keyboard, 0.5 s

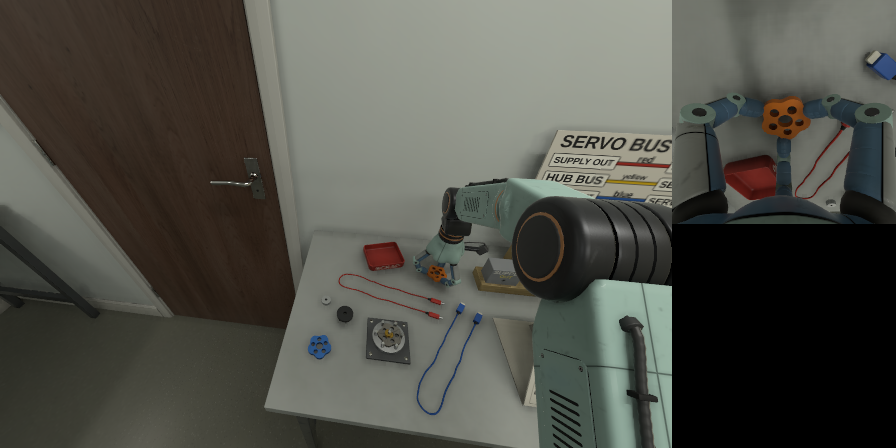R 289 607 471, 1 100 -1, -63 0 -78, 47, tips 0 -32 135, 27 15 133, -27 15 133. Base. Camera 625, 0 66 75, 100 0 0

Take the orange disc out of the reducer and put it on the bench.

> f16 w1 x15 thumb 0 -2 1 index 2 1 2 middle -4 2 2
